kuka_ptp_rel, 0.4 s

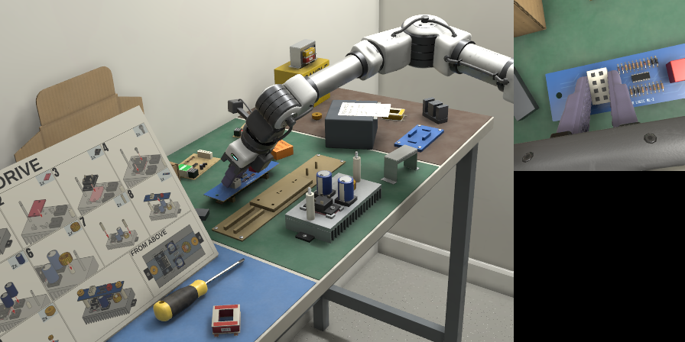R joints -4 99 -97 95 -116 74 82, 695 470 40, 53 23 -82, 40 -92 -1, 19. Torso joints 615. Base. Camera -439 995 697, 79 -41 -46, -49 -87 -7

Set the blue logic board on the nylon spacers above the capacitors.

PTP_REL {A1 3.39, A2 3.94, A3 4.19, A4 10.65, A5 3.10, A6 5.40, A7 5.36}
GRIP(13.4)
